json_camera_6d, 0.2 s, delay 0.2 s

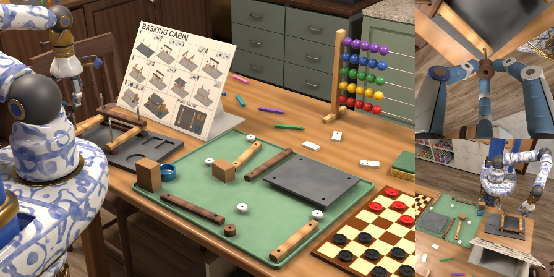R -400 -105 1672, 3 88 47, -34 45 -83, 23, tips 0 -17 147, 17 11 146, -17 10 146. Base. Camera 840, -4 -87 -48
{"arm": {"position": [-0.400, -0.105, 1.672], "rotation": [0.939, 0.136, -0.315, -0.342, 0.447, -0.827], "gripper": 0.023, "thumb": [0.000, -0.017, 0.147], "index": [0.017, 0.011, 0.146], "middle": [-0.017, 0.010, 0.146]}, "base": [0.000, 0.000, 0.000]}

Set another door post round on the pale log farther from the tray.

{"arm": {"position": [-0.399, -0.098, 1.675], "rotation": [0.939, 0.136, -0.315, -0.342, 0.447, -0.827], "gripper": 0.008, "thumb": [0.000, -0.012, 0.144], "index": [0.011, 0.007, 0.143], "middle": [-0.010, 0.006, 0.143]}, "base": [0.000, 0.000, 0.000]}
